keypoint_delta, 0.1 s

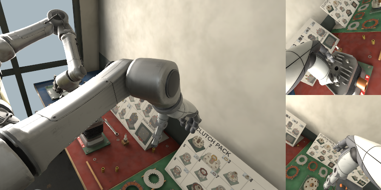R 119 384 379, 0 100 0, 81 0 59, 104, tips 9 -10 133, 25 112 135, 7 113 135, -11 113 131. L -200 727 791, 0 100 0, -100 0 -1, 26, tips 14 -21 134, 17 -78 135, 7 -48 68, -11 -46 60. Base. Camera 1757, 6 58 82, 99 -11 0

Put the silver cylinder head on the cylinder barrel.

R500500500 L500500500516500501485500501t501483497i502518496m500500500r500500500 B500500500
